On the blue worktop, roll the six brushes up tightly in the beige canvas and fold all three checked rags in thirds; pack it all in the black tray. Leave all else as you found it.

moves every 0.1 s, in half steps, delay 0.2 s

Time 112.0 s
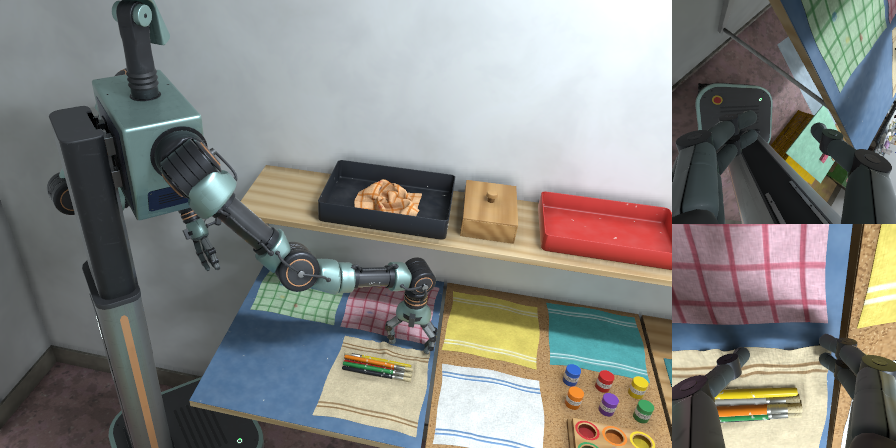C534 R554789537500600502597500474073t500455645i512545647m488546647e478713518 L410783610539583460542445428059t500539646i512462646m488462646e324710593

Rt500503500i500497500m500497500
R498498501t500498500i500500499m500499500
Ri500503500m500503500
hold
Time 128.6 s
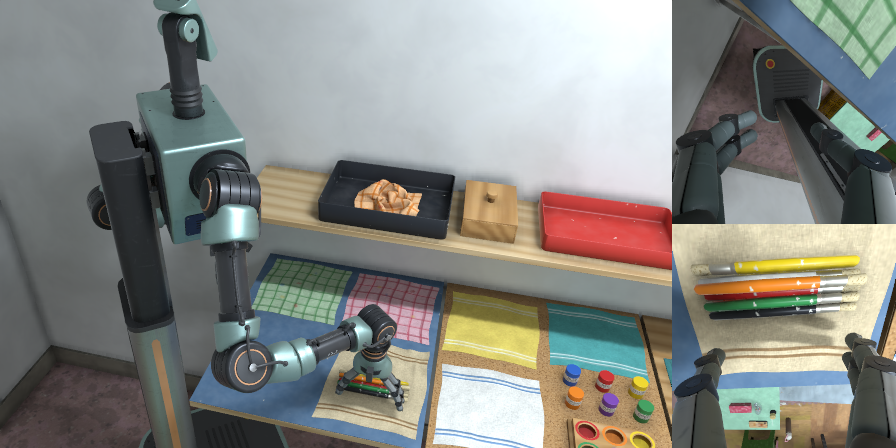C534 R524786488500600501597500476126t500425645i512574646m488574647e457715448 L422792595497597475532477408059t500539646i512462646m488462646e356710576

B500499499
hold
hold
hold
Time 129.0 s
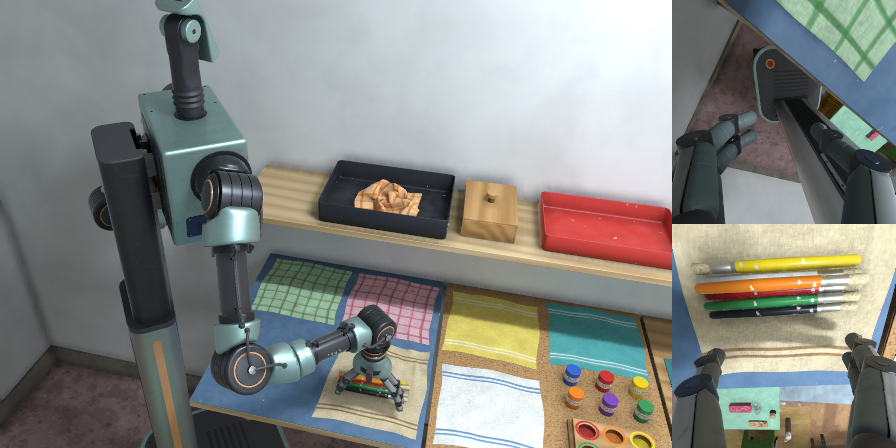C534 R524786488500600500597500477126t500425645i512574646m488574647e456716448 L422792595497597475532477408059t500539646i512462646m488462646e357710576

R498510501
R498522501
R497526499
R499524498
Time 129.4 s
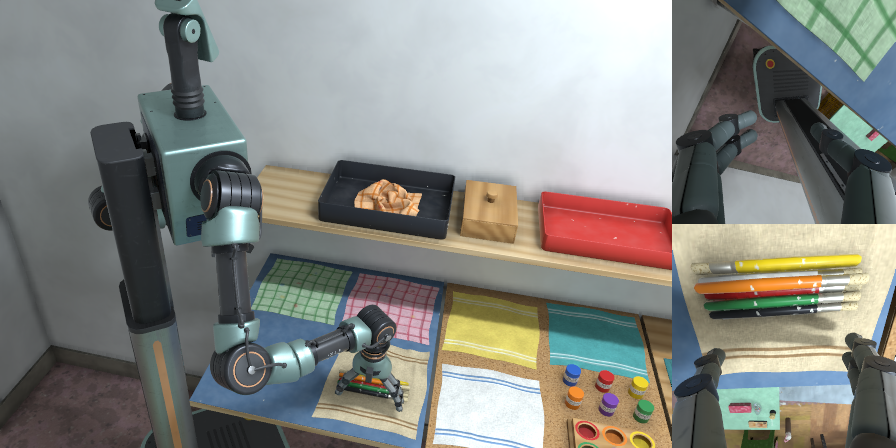C534 R523787488500600501597500477126t500425645i512574646m488574647e456717449 L422792595497597475532477408059t500539646i512462646m488462646e357710576

R498520501
R498516501
R497510495
R497502490
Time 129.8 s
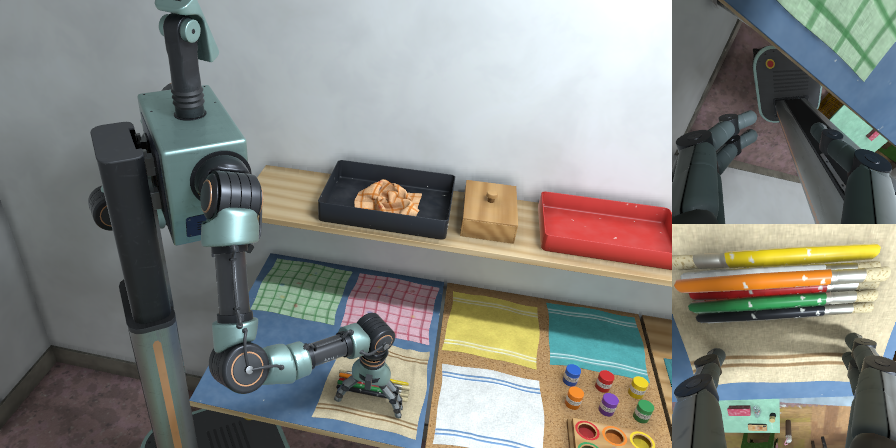C534 R523792488500600501597500477126t500425645i512574646m488574647e454719452 L422792595497597475532477408059t500539646i512462646m488462646e357710576

R495500487
R496500486m500499500
R497500483498502501500
R494500482
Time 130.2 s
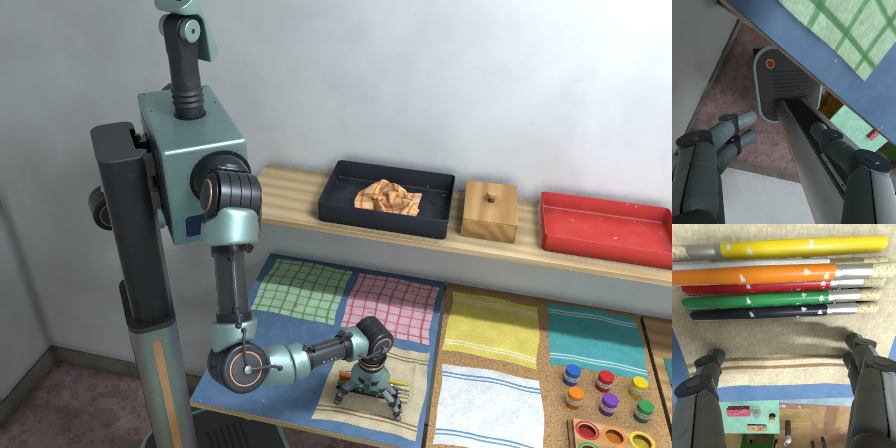C534 R523793486500600500597500477126t500425645i512574646m488575646e454717450 L422792595497597475532477408059t500539646i512462646m488462646e357710576

R493500481500500500500i500499501
R492500479
R492500479m500499501
R495500480
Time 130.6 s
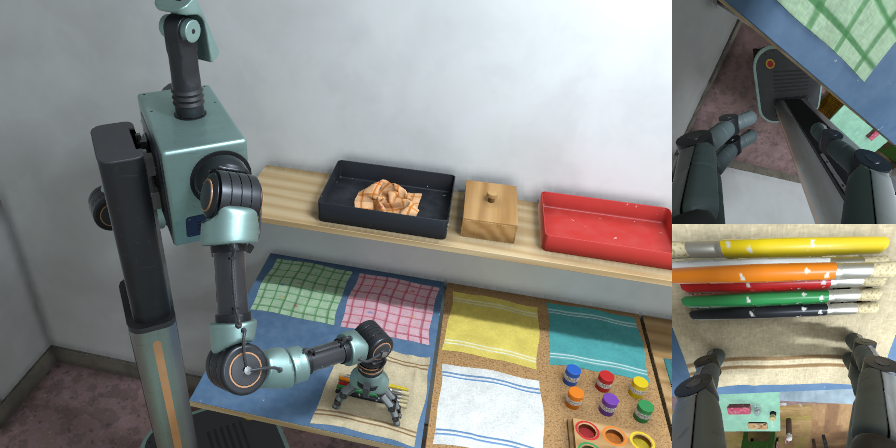C534 R522793482500600500597500476126t500425645i512574647m488574646e454714445 L422792595497597475532477408059t500539646i512462646m488462646e357710576

R495500480
R495500480t500501501i500499500
R493500481
R494500482
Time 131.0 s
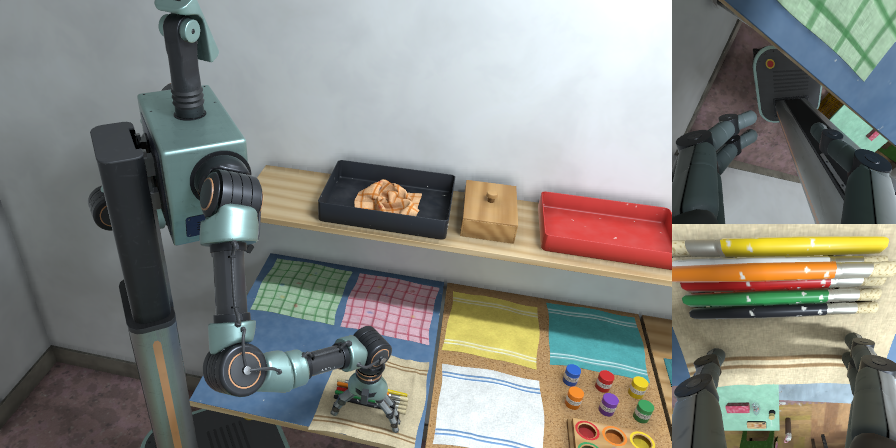C534 R521793478500600500597500476126t500425645i512574647m488574647e455710441 L422792595497597475532477408059t500539646i512462646m488462646e357710576

R494500482
R495502484
R496500486t500501500
R496500489
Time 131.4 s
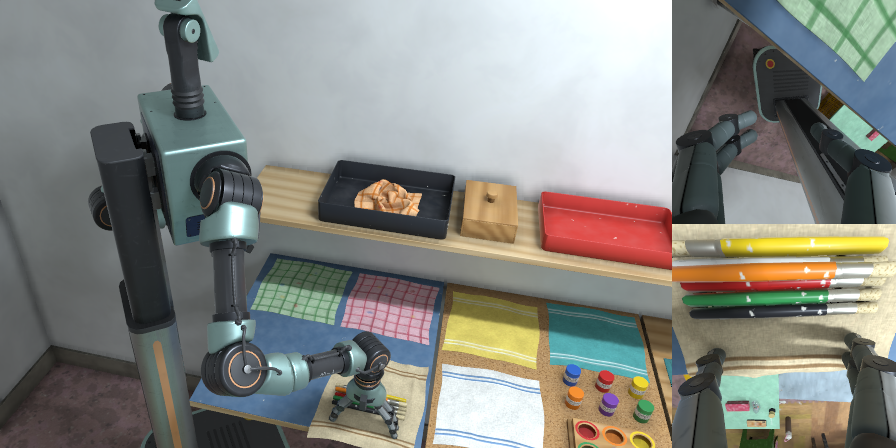C534 R520793474500600500597500476126t500425646i512574647m488574647e455706437 L422792595497597475532477408059t500539646i512462646m488462646e357710576

R497494495m500500499
R499488498
R501480497508500498500
R499476494516500495500t500499500m500501500
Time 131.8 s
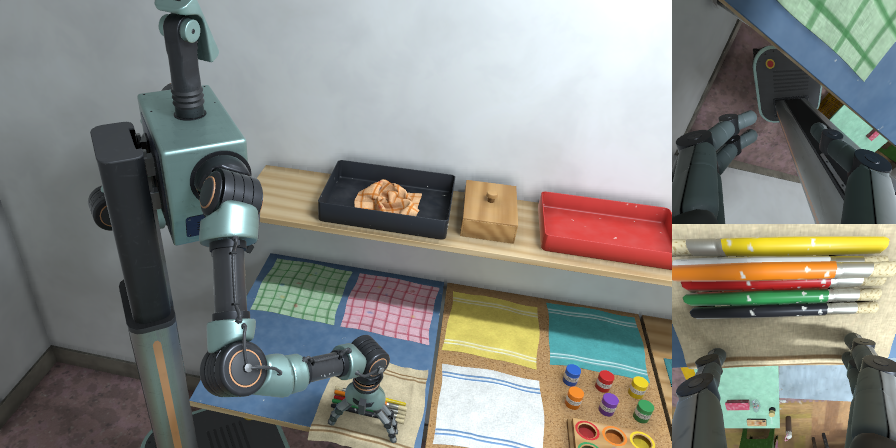C534 R519792472500600500597500476126t500426646i512574647m488573647e456704435 L422792595497597475532477408059t500539646i512462646m488462646e357710576

R495478487522500494500
R491486480525500495500
R492492474529500495500
R492496470531500494500
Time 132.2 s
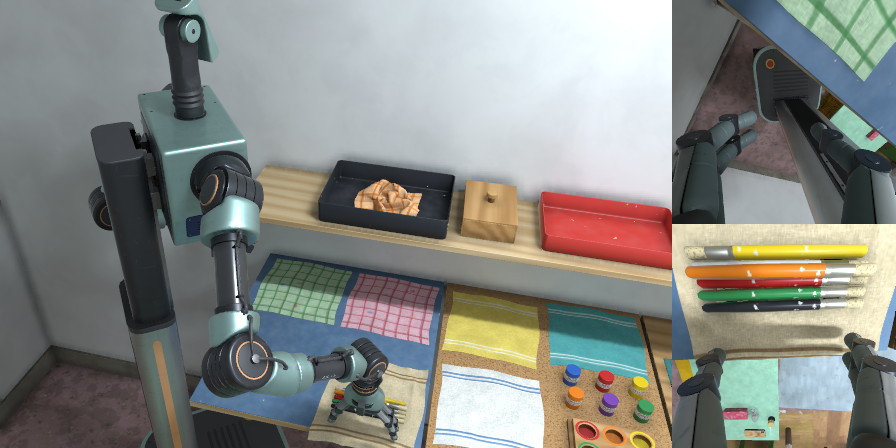C534 R519788470503599512597500476126t500425646i512574647m488575646e462686424 L422792595497597475532477408059t500539646i512462646m488462646e357710576

R494498473526500492500
R496498477522500494500
R495498484519502496500
R497498488513502495500
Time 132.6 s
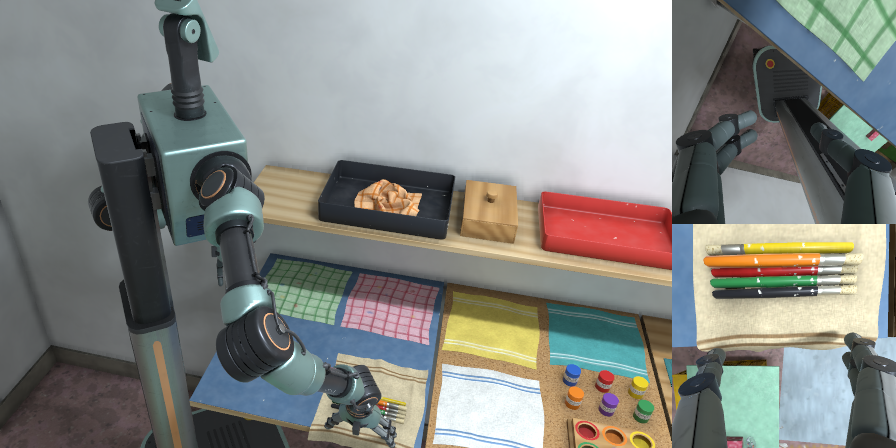C534 R517788464507594532597500477126t500425646i512574647m488574646e470670421 L422792595497597475532477408059t500539646i512462646m488462646e357710576

R499498494
hold
hold
hold
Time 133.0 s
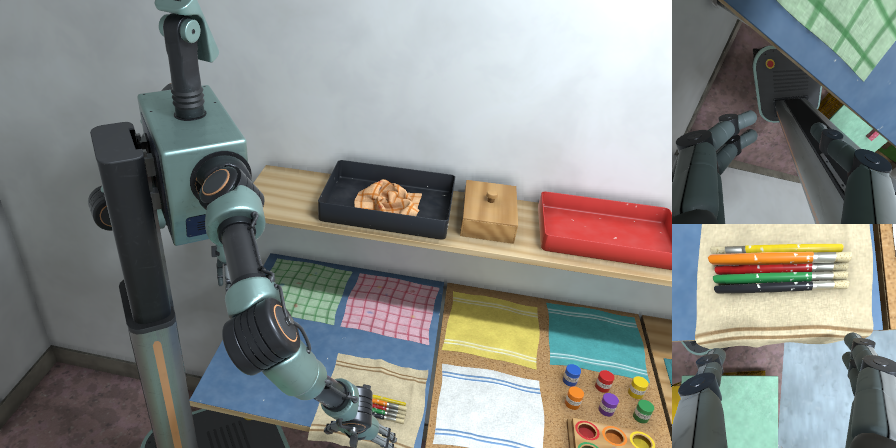C534 R517788461510591539597499476126t500425646i512574647m488574646e471668420 L422792595497597475532477408059t500539646i512462646m488462646e357710576

R501494509496494500500t500504500i500496500m500495500
R503490517490488499500t500505500i500495500
R504486523486482499500m500495500
R504484530481478499500t500503500i500497500m500497500
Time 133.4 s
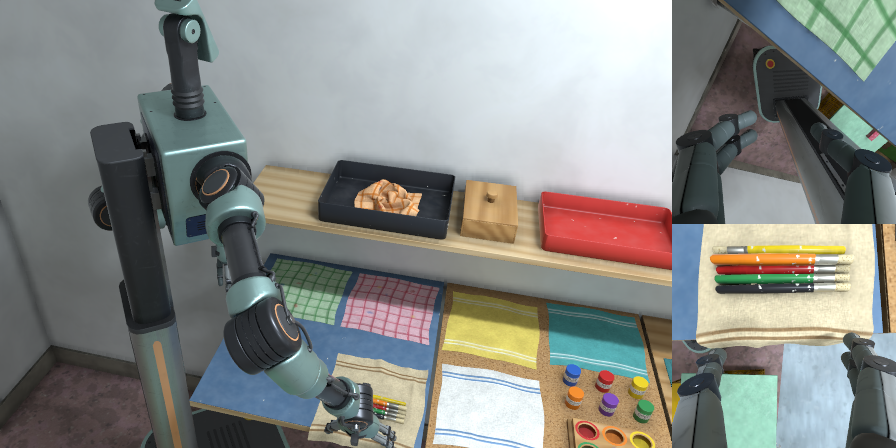C534 R517787463509593536598499480125t500428646i512570647m488570647e473667421 L422792595497597475532477408059t500539646i512462646m488462646e357710576

R506482534478474499500m500498501
R507482533477474497500t500507502i500494502m500494502
R507484528479472496500t500501500i500499500m500498500
R506488527484470496500t500507502i500494501m500494501
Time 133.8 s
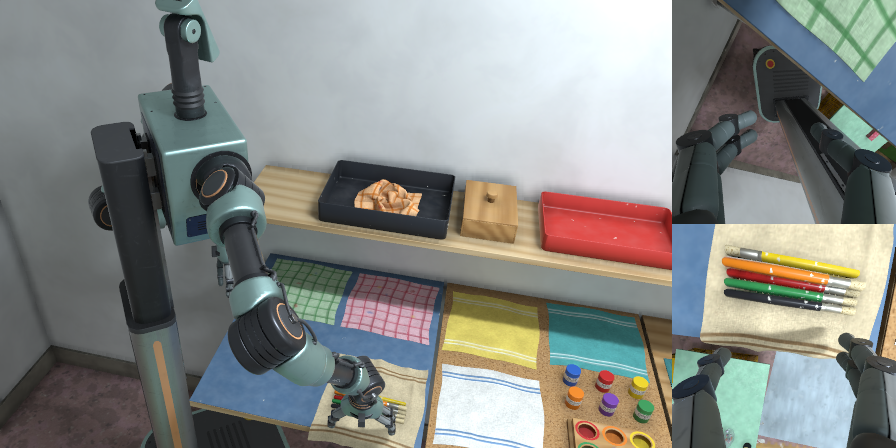C534 R519784469504597523600496499117t500432647i512567647m488567648e472671421 L422792595497597475532477408059t500539646i512462646m488462646e357710576

R505492525489468497500t500499499i500501499m500501499
R503496521494464497500t500506501i500496501m500497501
R504500519494464497500t500496498i500504499m500504499
R504500519495464499500
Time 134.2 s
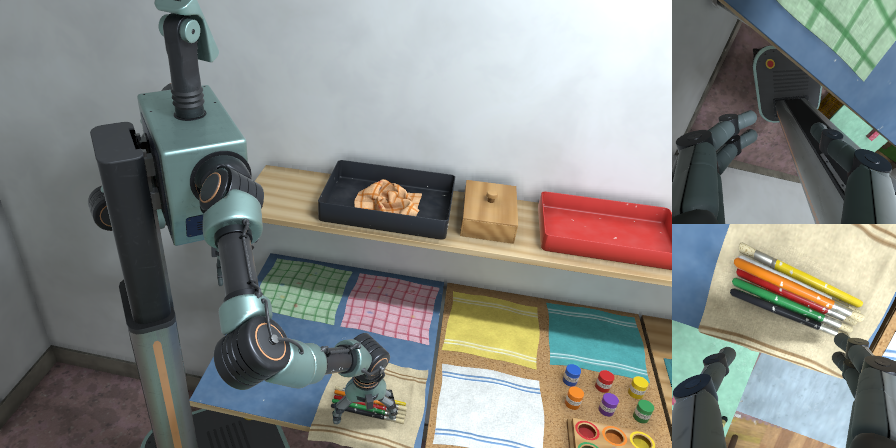C534 R520782474502599515597494523111t500436647i512564648m488564648e466682424 L422792595497597475532477408059t500539646i512462646m488462646e357710576

R502498520495466499500
R504498519495466499500
R504500519495464499500
R504500519495464499500
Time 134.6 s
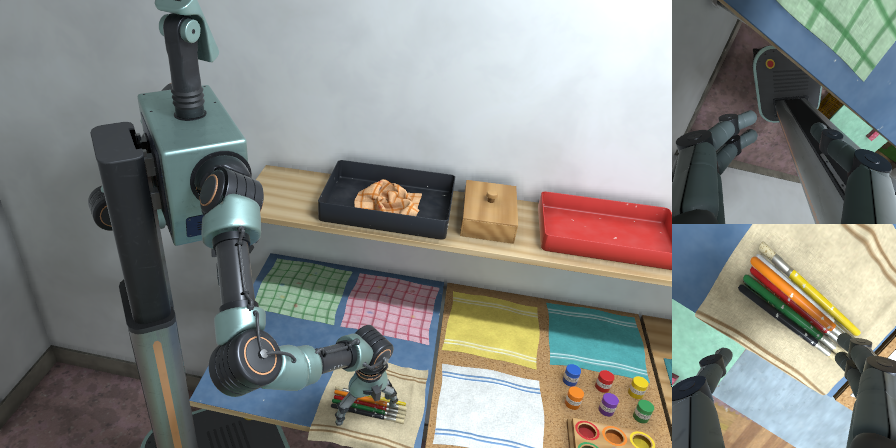C534 R521783477500599511587494548117t500432646i512566647m488566647e462693428 L422792595497597475532477408059t500539646i512462646m488462646e357710576

R502500520494464497500
R503498521495466496500
R503498521496466498500
R502498520495464499500
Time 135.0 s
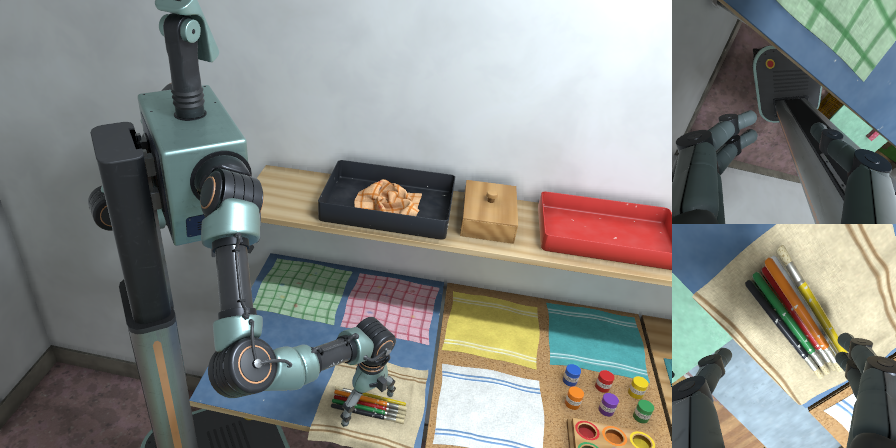C534 R522783481499600507571495570117t500432646i512567647m488567647e460702434 L422792595497597475532477408059t500539646i512462646m488462646e357710576

R504498519495464499500
R504498519495466499500
R503500517495468499500
R503500517495468499500
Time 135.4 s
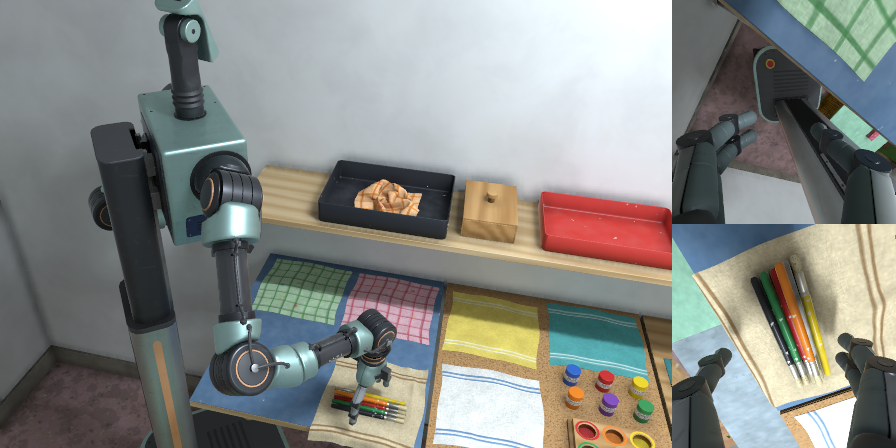C534 R523783485499600503550498587117t500432646i512567647m488567647e458709440 L422792595497597475532477408059t500539646i512462646m488462646e357710576

R503504517496472498500
R503508517496476498500
R502514515497480499500
R503518512500486500500
